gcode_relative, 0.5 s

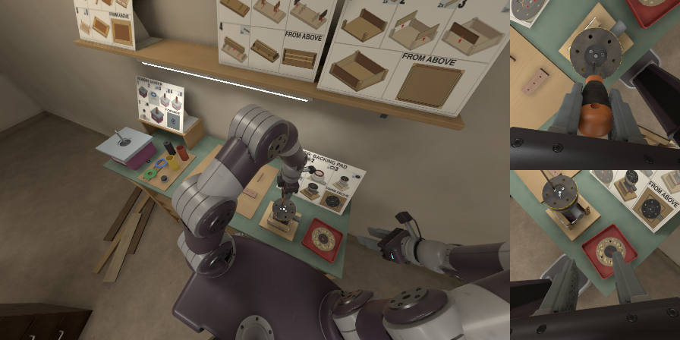R 324 -245 380, 33 47 -82, 82 -58 -1, 44. L 398 62 332, 1 -1 -100, -86 -52 0, 33. Base. Camera 10 30 975, 55 25 -80, 42 -91 0

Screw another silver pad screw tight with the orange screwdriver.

T2 G91 G1 X-0.1 Y0.2 Z-7.2 A0.2 B0.1 C-1.5 S0.4
